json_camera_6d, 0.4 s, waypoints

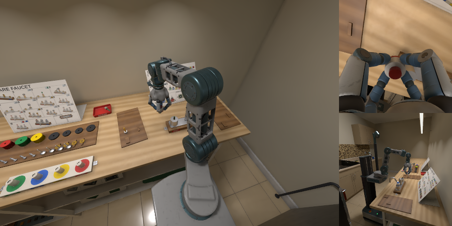R -58 -32 748, 0 69 73, 100 5 -5, 34, tips 0 -27 156, 25 0 157, 0 27 157, -28 0 157. Base. Head -16 47. Camera 684, 0 -68 -73
{"arm": {"position": [-0.058, -0.032, 0.748], "rotation": [0.069, -0.726, 0.684, 0.998, 0.048, -0.050], "gripper": 0.034, "thumb": [0.000, -0.027, 0.156], "index": [0.025, 0.000, 0.157], "middle": [0.000, 0.027, 0.157], "ring": [-0.028, 0.000, 0.157]}, "base": [0.000, 0.000, 0.000], "head": [-0.279, 0.822]}

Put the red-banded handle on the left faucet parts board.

{"arm": {"position": [-0.159, -0.052, 0.783], "rotation": [-0.363, -0.683, 0.634, 0.932, -0.265, 0.249], "gripper": 0.019, "thumb": [0.000, -0.004, 0.144], "index": [-0.012, 0.000, 0.134], "middle": [0.000, -0.008, 0.136], "ring": [0.008, 0.000, 0.136]}, "base": [0.000, 0.000, 0.000], "head": [-0.277, 0.820]}
